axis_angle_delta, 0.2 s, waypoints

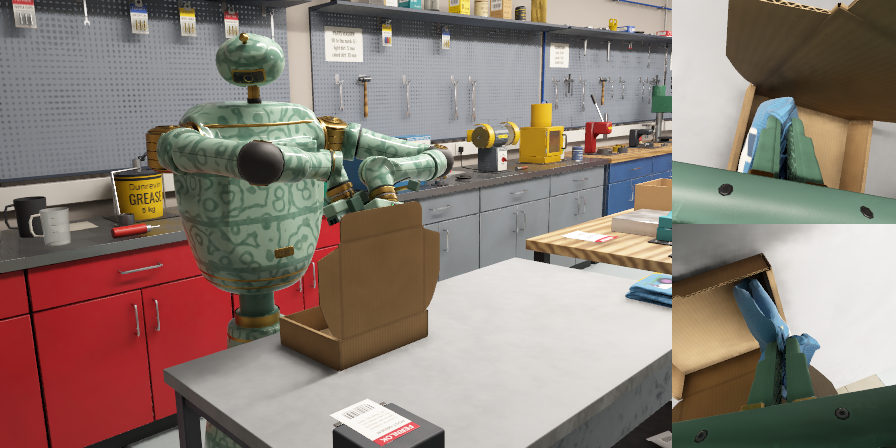R 327 112 197, 37 19 -91, 0 98 20, 6. L 442 115 196, 53 -20 -82, 0 -97 24, 8. Base. Camera 1384 -855 525, -75 63 -19, 65 76 -4

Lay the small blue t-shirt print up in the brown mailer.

right position: 0.1 0.1 -2.2; rotation: 0.98 -0.18 0.01 0.5; gripper: 0.4
left position: 0.1 0.1 -2.1; rotation: 0.99 -0.11 0.01 0.8; gripper: 0.5
base: 0.0 0.0 0.0
